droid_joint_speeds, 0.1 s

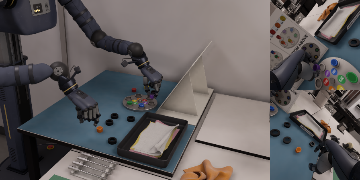R joints 13 43 -33 108 21 -62 38, 503 -251 74, 0 0 -100, 100 5 0, 27, tips 15 18 124, 15 76 126, 6 44 74, -10 41 66, -22 39 60. L joints 32 12 -35 75 13 -61 14, 629 112 59, 2 9 -100, -96 28 0, 10, tips 15 -30 124, 15 -64 125, 7 -45 62, -10 -42 56, -22 -41 51. Torso joints 770. Base. Camera 1059 -1116 670, -35 84 -41, 92 40 2

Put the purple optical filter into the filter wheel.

[-0.01, -0.01, -0.01, -0.02, -0.01, 0.03, 0.00, 0.73, 0.000, 0.000, 0.000, 0.000, 0.000, 0.000, 0.000, 0.000, 0.000, 0.000, 0.000, 0.000, 0.000, 0.000, 0.000, 0.06, -0.01, -0.17, -0.16, 0.00, 0.14, 0.13, 1.00, 0.000, 0.000, 0.000, 0.000, 0.000, 0.000, 0.000, 0.000, 0.000, 0.000, 0.000, 0.000, 0.000, 0.000, 0.000, 0.011, 0.000, 0.000, 0.00]
